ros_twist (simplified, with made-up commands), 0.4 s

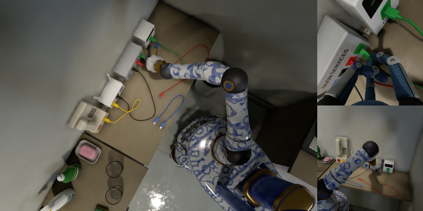R 681 1 42, 62 1 -78, -72 -40 -57, 16, tips 0 29 102, 8 5 145, -8 5 145. Base. Camera 332 203 1360, 9 -7 -99, -64 -77 -1

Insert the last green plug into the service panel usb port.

twist: {linear: {x: 0.012, y: 0.008, z: 0.004}, angular: {x: 0.00, y: 0.00, z: 0.00}}
gripper: {position: 0.003}
thumb: {thumb_x: 0.000, thumb_y: 0.000, thumb_z: 0.000}
index: {index_x: 0.000, index_y: 0.000, index_z: 0.000}
middle: {middle_x: 0.000, middle_y: 0.000, middle_z: 0.000}
cmd_vel: {linear: {x: 0.000, y: 0.000}, angular: {z: 0.000}}
